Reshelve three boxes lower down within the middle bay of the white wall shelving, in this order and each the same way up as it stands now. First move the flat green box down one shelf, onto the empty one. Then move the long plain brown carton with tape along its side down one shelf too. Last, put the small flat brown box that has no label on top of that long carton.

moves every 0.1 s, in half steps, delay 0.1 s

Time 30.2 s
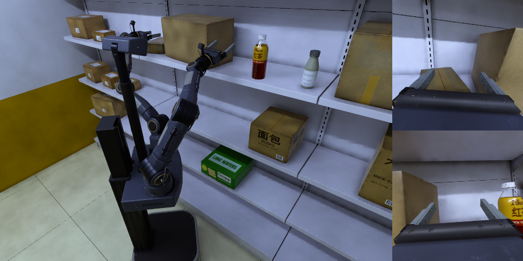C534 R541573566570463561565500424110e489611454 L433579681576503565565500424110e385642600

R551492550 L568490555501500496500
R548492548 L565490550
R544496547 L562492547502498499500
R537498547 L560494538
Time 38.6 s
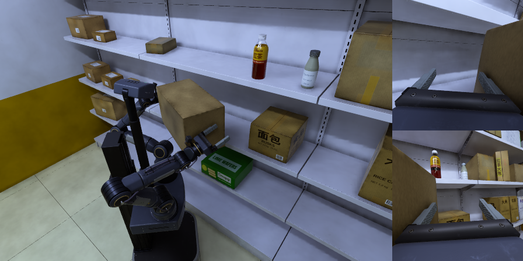C534 R529652476584462538541499409104e419668404 L472658602591499541541501409104e363712579

R509578513501512502500 L579576490498512501500
R516576533502510501500 L577574506498510501500
R524570560501508502500 L570568526
R530558582501504502500 L561556545499504502500
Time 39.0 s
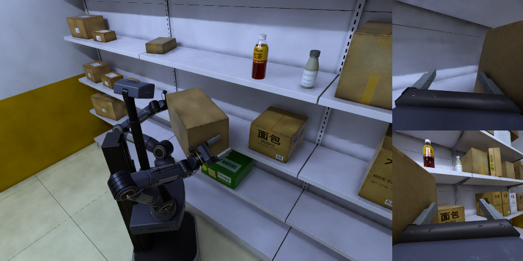C534 R533668476587462531534499406104e425663408 L486674606594499534534501406104e364715584

R533544602501500502500 L547542558499500502500
R534532614501498502500 L537528565498496501500
R531516620503494503500 L524514568498494499500
R529508625503492503500 L517504569498494499500
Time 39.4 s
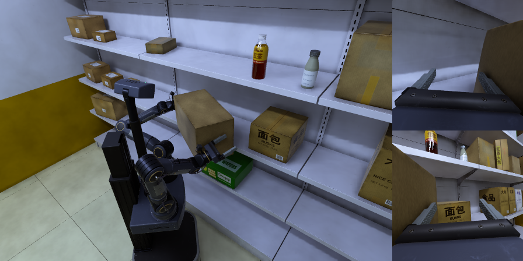C534 R542678493587462532534498406104e450654421 L494683623594500534534501406105e367713590

R525500624501492502500 L510496567500492500500
R525496624503492503500 L506492566500492500500
R523494626504490501500 L504490565498492499500
R521494625504490501500 L500490564498490499500
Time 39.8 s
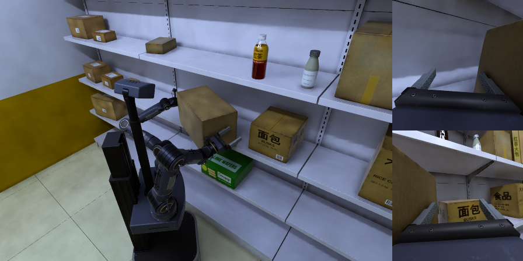C534 R551679515585462537540499408105e470654436 L495685642592500540540501408105e372714597

R519494625503490503500 L496490561498490499500
R517492626503488503500 L495490559499490498500
R515494626503488503500 L490490555501488498500
R512494629503488503500 L483490556501488498500
